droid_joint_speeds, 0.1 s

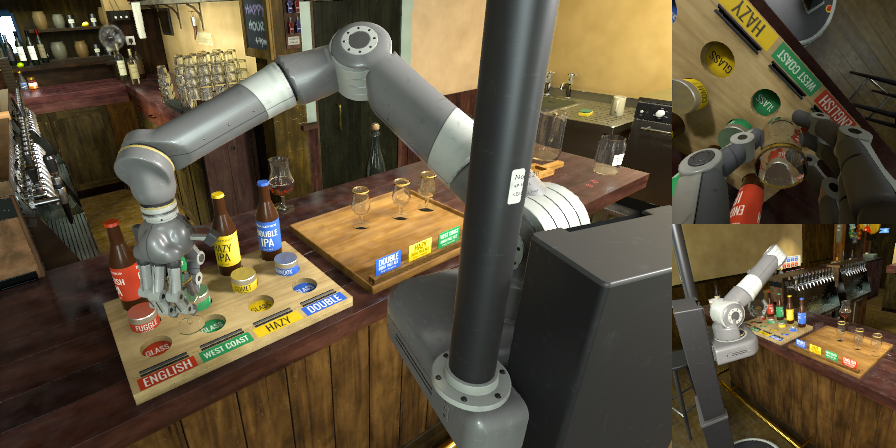R joints -17 56 63 91 -76 80 -79, 382 503 117, -1 -1 -100, -85 52 0, 48, tips 0 -39 176, 30 19 178, 0 32 178, -30 14 179. Torso joints 988. Base. Camera -376 403 622, 85 -25 -46, -29 -95 -4

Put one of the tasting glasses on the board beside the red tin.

[-0.47, 0.19, -0.13, -0.56, 0.00, 0.18, -0.45, 0.78, 0.000, 0.000, 0.000, 0.000, 0.000, 0.000, 0.000, 0.000, 0.000, 0.000, 0.000, 0.000, 0.000, 0.000, 0.000, 0.00]
